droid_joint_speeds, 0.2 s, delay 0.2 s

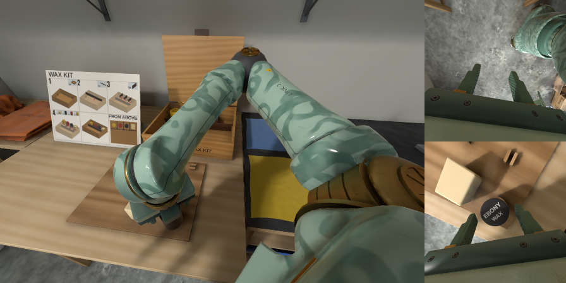R joints 120 31 -103 139 114 -101 154, 386 -113 77, 23 -6 -97, -26 -97 0, 72. L joints 156 58 -111 128 162 -114 34, 378 240 238, -1 0 -100, -94 -34 1, 54. Torso joints 199. Base. Head -46 40. Camera 190 -61 441, 53 -55 -64, -72 -70 0

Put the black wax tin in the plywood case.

[-0.06, 0.00, -0.03, -0.01, -0.08, 0.00, 0.01, 0.35, 0.00, 0.00, 0.00, 0.01, 0.00, 0.00, 0.00, 0.51, 0.000, 0.000, 0.000, 0.00, 0.00, 0.00]
